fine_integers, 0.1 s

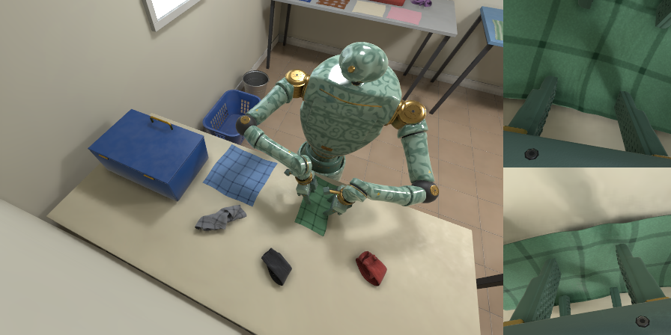R 480 3 25, 0 42 -91, -100 -1 -1, 56. L 494 91 20, -1 -25 -97, -100 0 1, 58. Base. Camera 1031 -47 960, -51 -23 -83, -42 91 1
48008,301,2458,-19911,19740,4255,5590,49411,9079,2020,20874,-20736,2533,5824,0,0,0

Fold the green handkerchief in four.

47940,226,1595,-19906,19744,4239,5290,49335,8951,1420,20923,-20791,2463,5224,-1,-1,-1
